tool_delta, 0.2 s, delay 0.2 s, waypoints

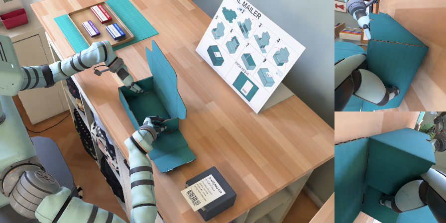R -10 1067 801, 75 51 42, -50 2 87, 0, tips 15 35 104, 17 45 105, 2 42 105. L -112 1078 987, 53 83 16, -47 13 87, 4, tips 12 -34 102, 14 -50 104, 3 -52 104. Base. Camera 1108, 0 78 63, 100 0 0

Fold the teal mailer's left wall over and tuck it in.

R502500503499499500500t504532481i498480490m502488492 L501503504495500504496t502489496i504510497m500508497 B500500500
